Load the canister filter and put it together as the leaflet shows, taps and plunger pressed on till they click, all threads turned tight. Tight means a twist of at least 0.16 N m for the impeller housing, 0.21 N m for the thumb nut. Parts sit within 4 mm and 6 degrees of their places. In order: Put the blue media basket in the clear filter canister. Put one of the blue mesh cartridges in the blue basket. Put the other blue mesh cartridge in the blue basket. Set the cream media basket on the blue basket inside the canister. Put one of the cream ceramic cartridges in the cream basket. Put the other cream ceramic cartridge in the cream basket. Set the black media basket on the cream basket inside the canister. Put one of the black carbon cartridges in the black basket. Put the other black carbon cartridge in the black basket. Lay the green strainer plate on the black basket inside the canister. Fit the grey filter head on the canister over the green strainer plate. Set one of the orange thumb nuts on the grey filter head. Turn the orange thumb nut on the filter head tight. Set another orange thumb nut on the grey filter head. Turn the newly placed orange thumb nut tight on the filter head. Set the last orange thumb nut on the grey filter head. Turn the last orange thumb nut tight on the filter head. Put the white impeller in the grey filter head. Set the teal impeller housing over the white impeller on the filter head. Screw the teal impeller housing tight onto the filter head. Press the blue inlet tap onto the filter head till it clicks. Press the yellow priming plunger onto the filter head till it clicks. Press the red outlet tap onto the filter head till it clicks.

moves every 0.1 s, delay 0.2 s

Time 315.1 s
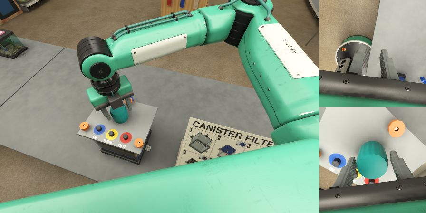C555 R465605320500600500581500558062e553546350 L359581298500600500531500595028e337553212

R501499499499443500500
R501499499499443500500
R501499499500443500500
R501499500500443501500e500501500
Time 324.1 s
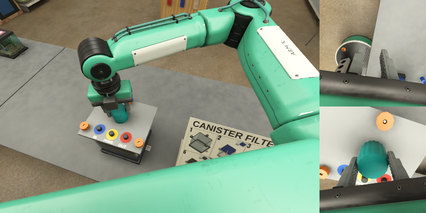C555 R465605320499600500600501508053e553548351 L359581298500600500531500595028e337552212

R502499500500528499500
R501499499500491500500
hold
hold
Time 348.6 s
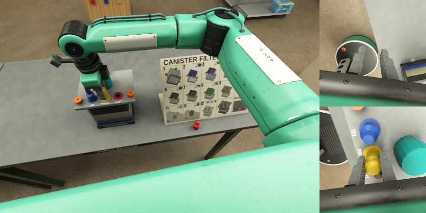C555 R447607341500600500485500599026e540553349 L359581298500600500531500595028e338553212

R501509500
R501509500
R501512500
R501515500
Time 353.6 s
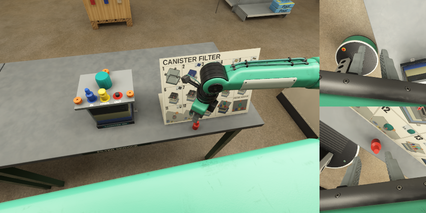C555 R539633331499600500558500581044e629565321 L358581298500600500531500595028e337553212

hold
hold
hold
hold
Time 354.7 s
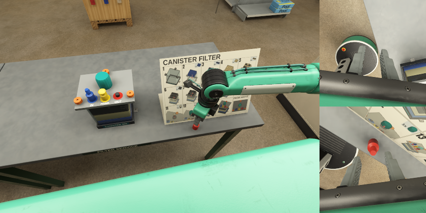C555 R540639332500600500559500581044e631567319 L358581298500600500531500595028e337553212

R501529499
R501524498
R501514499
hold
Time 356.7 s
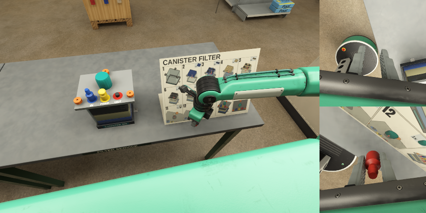C555 R536643333500600500557500582026e626570322 L358581298500600500531500595028e337553212

R453459507500487500500
R451460507500487500500
R450462506500486501500
R449463506500486501500
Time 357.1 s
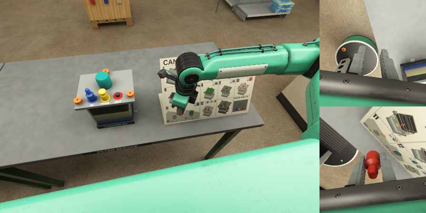C555 R517624336500600500540500591026e610563336 L358581298500600500531500595028e337553211

R449465507500486500500e447480519 Le500499503
R447465507501486500500e444479517
R447467507501486501500e446481511 Le500499502
R447468507500485501500
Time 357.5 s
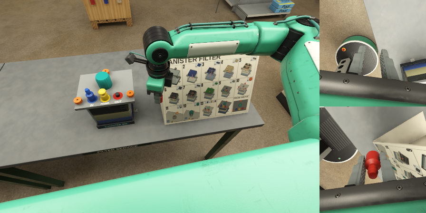C555 R495607339500600499520500598026e587555347 L358581298500600500531500595028e337553211

R447472507500485500500
R448476507501485501500
R459488505501489501500
R472498503500492501500
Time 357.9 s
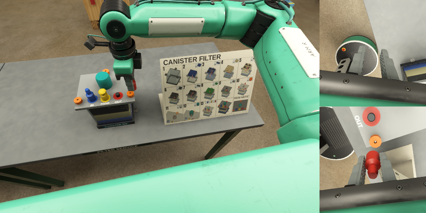C555 R471594342501600499498501600026e563548350 L359581298500600500531500595028e337553211

R487502502
hold
hold
R501499499501500500500
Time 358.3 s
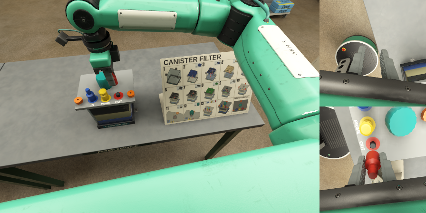C555 R458592344500600499486501599026e551547350 L359581298500600500531500595028e338553211

hold
hold
hold
hold
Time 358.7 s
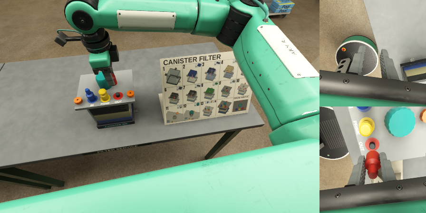C555 R458592344500600500486500599026e550547350 L359581298500600500531500595028e337553211

hold
hold
R502499499
hold
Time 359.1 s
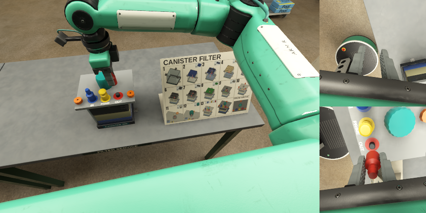C555 R458592344500600500486500599026e550547350 L359581298500600500531500595028e337553211

hold
R502499499
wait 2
R501506498
R501519497
R501527497
R501527499
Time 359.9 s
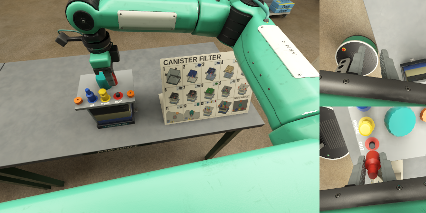C555 R458593344500600500486500599026e551547350 L359581298500600500531500595028e337553211

R501522499
R501517499
R501510499
R501504499
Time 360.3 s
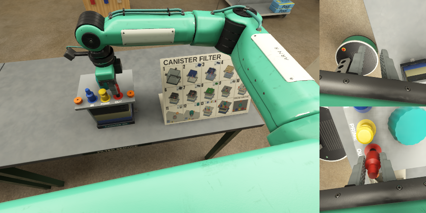C555 R458604344500600500486500599026e551554350 L359581298500600500531500595028e337553211

hold
hold
hold
R501502499
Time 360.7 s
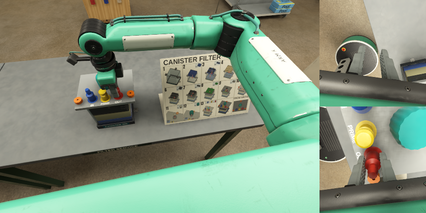C555 R458607344500600500486500599026e551556350 L359581298500600500531500595028e337553211

R501506499
R501508499
R501508499
R501511499
R501514499
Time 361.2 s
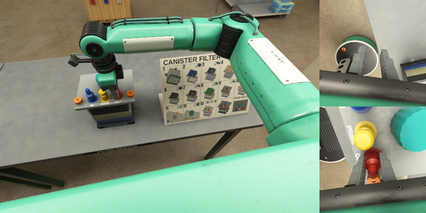C555 R458609344500600500486500599026e551557350 L359581298500600500531500595028e337553211

R501514498499499500500
hold
R501513498499500500500
hold
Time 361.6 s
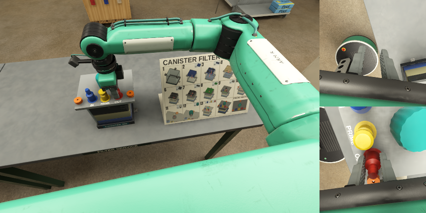C555 R458609345500600501486499599026e550557351 L358581299500600500531500595028e337553212

R501512498
R501506498
R501500498
R501498498
hold
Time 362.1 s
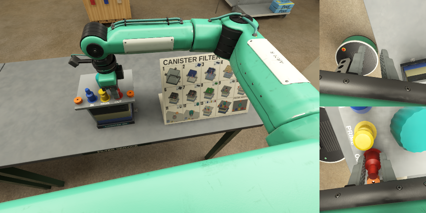C555 R458609344500600500486500599026e550557351 L358581299500600500531500595028e337553212

hold
hold
R501498498499500500512
hold
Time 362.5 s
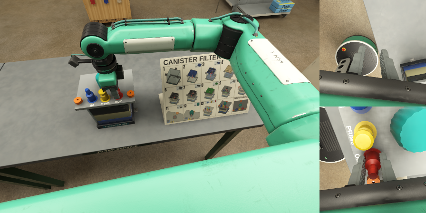C555 R458609344500600500486500599026e551557350 L359581298500600500531500595028e337553211

hold
R501499500500500500500
hold
hold
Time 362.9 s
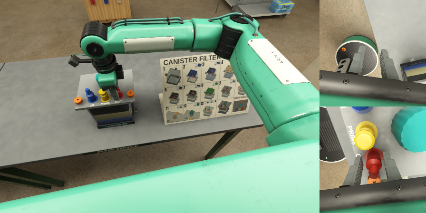C555 R458609344500600500486500599038e551557350 L359581298500600500531500595028e338553211

hold
R502484499
R502467499
R503456498e500475500
R508454497e504474500
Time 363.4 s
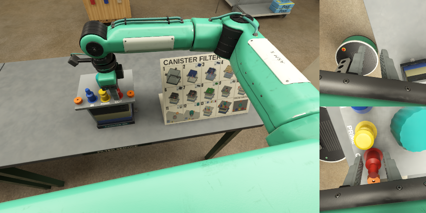C555 R458607344500600500486500599038e551556350 L359581298500600500531500595028e337553211

R523460492e517478500 Le500501502
R539469485
R551479481
R557484479
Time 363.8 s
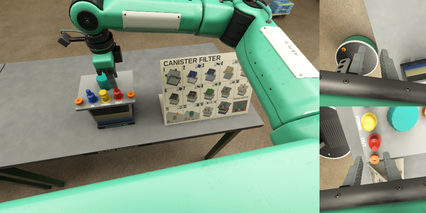C555 R462589342500600500485500599038e555546350 L359582298500600500531500595028e338553211

R559491478
R555495478
R545498482
R534499486
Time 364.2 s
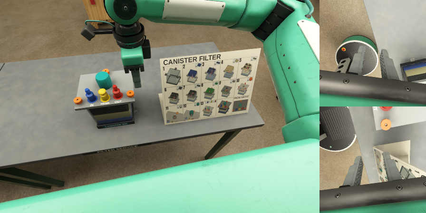C555 R484581334499600500485499599038e575543349 L359581298500600500531500595028e337553211

R519500492
R507500497
hold
hold
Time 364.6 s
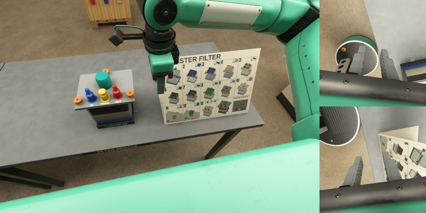C555 R499581328499600500485500599038e588544346 L358581298500600500531500595028e337553212

hold
hold
hold
hold
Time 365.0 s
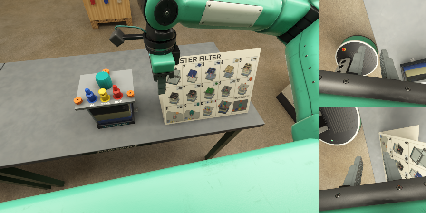C555 R499581328500600500485500599038e588544346 L359581298500600500531500595028e337553211

hold
hold
hold
hold
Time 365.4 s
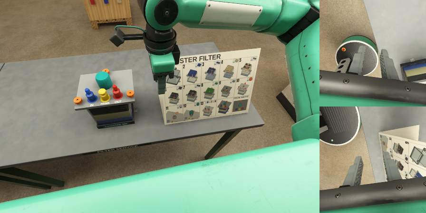C555 R499581328500600500485500599038e588544346 L359581298500600500531500595028e337553211

hold
hold
hold
hold
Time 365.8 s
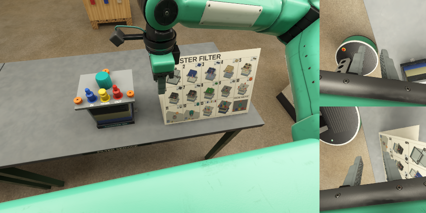C555 R499581328500600500485500599038e588544346 L359581298500600500531500595028e337553211

done
